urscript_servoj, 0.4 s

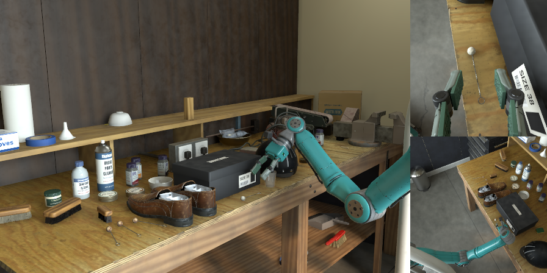R joints 59 36 94 54 -113 113, 776 -459 88, 67 34 -66, 56 -82 14, 42. Camera 1028 1082 534, -3 -98 -19, -100 4 -2
servoj([1.0347, 0.6292, 1.6320, 0.9472, -1.9672, 1.9639])
rq_move(144)

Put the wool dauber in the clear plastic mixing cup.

servoj([0.9956, 0.6355, 1.5025, 0.8438, -1.9809, 1.9564])
rq_move(202)
